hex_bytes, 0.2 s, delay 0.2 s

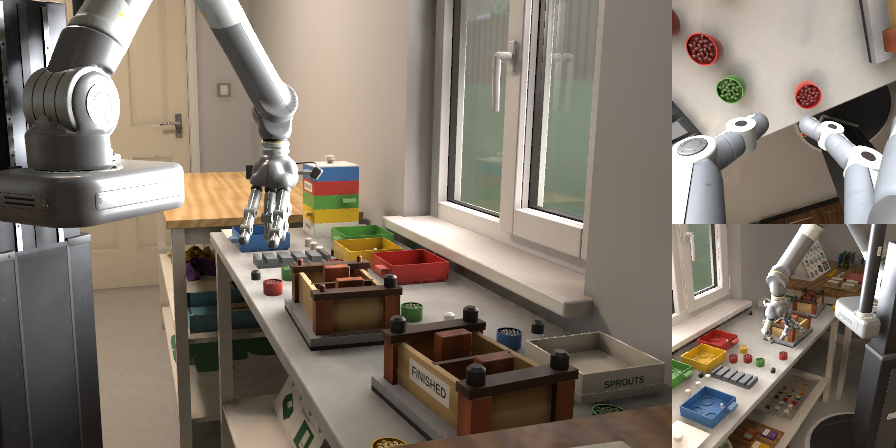R -129 294 1449, 0 100 -1, -21 -1 -98, 32, tips 0 -29 176, 30 119 162, 0 27 178, -30 125 157. Base. Camera 1176, 0 18 98, 100 0 0

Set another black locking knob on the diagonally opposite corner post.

6B16EF9518037FF87ECA9800800800800800800800800800800800800800800800
